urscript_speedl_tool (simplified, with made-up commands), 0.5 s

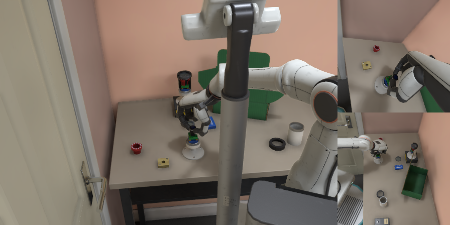R 50 753 988, 0 100 -1, -69 1 72, 6, tips 26 48 154, 25 87 157, 9 64 89, -14 61 79, -31 59 72. Base. Camera 854, -3 56 83, 100 5 0

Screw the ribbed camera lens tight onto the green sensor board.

speedl(in_tool([0.000, -0.003, 0.002, 0.01, -0.02, 0.94]), a=5)
rq_move(255)
set_thumb([0.000, 0.000, 0.000])
set_index([0.000, 0.000, 0.000])
set_middle([0.000, 0.000, 0.000])
set_ring([0.000, 0.000, 0.000])
set_little([0.000, 0.000, 0.000])
set_base([0.000, 0.000, 0.000])
